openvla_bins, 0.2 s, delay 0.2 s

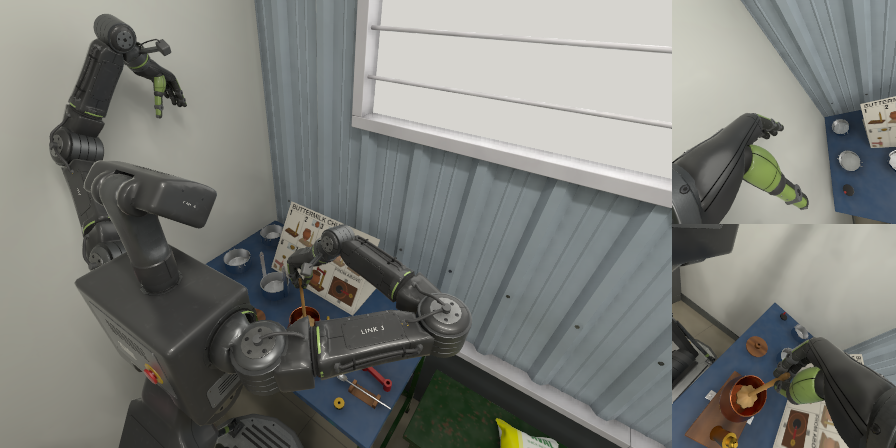R -97 168 905, -3 81 59, -84 -34 42, 0, tips 15 40 125, 24 56 126, 6 51 125, -10 42 59, -21 41 53. L -482 -338 936, -2 82 58, -16 57 -81, 96, tips 15 12 123, 21 -106 124, 4 -106 125, -13 -107 122, -28 -104 102. Base. Camera 961, 2 -81 -58

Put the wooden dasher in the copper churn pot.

128 143 140 128 128 128 0 128 128 128 128 128 128 128 128 128 128 128 128 128 128 128 128 128 128 128 128 128 255 128 128 128 128 128 128 128 128 128 128 128 128 128 128 128 128 128 128
